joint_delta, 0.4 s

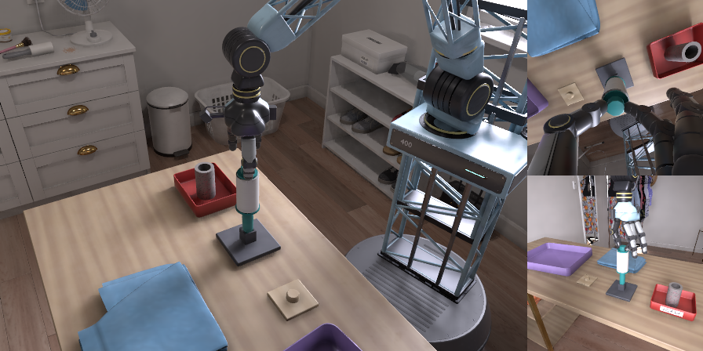R joints 11 23 -11 104 5 54 104, 645 -212 259, -1 0 -100, -63 -78 0, 25, tips 0 -25 175, 30 94 177, 0 24 177, -30 95 176. Torso joints 471. Camera 1285 475 907, -58 -57 -59, -71 70 1

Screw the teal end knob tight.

R431509413500545502854485t500511496i500500500m500484495r500500500
